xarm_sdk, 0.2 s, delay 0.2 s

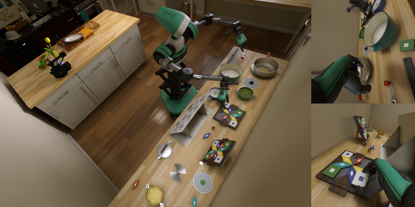R 694 -187 49, 45 -8 -89, 1 -99 10, 29, tips 15 16 124, 15 75 125, 6 45 62, -10 42 56, -22 42 51. L 540 393 176, 38 26 -89, -57 82 0, 39, tips 15 -10 124, 15 -84 125, 6 -43 74, -10 -41 66, -22 -39 59. Base. Camera 849 -991 1260, -47 32 -82, 75 63 -19
right.set_servo_cartesian([693.8, -186.7, 49.5, 173.6, -26.7, 3.5])
right.set_gripper_position(256)
right.move_thumb(15.0, 16.2, 124.1)
right.move_index(15.2, 74.8, 125.2)
right.move_middle(6.4, 45.3, 62.5)
right.move_ring(-10.0, 42.4, 56.0)
right.move_little(-21.9, 41.9, 50.9)
left.set_servo_cartesian([539.6, 393.5, 176.1, -180.0, 27.5, -144.9])
left.set_gripper_position(346)
left.move_thumb(15.0, -9.6, 124.2)
left.move_index(15.0, -84.1, 125.2)
left.move_middle(6.4, -43.4, 74.0)
left.move_ring(-10.1, -40.7, 65.6)
left.move_little(-21.7, -38.9, 59.4)
base.move(0.0, 0.0, 0.0)

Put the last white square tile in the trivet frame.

right.set_servo_cartesian([693.6, -185.1, 43.8, 173.1, -27.2, 2.8])
right.set_gripper_position(121)
right.move_thumb(16.0, 31.0, 121.9)
right.move_index(16.9, 60.2, 122.2)
right.move_middle(6.4, 44.5, 63.2)
right.move_ring(-10.4, 41.9, 56.7)
right.move_little(-21.1, 41.1, 51.5)
left.set_servo_cartesian([539.5, 393.4, 176.0, -179.9, 27.5, -144.9])
left.move_thumb(15.1, -9.9, 124.2)
left.move_index(15.0, -84.0, 125.2)
left.move_middle(6.3, -43.5, 73.6)
left.move_ring(-10.1, -40.8, 65.6)
left.move_little(-21.2, -39.5, 59.1)
base.move(0.1, -0.2, 0.0)
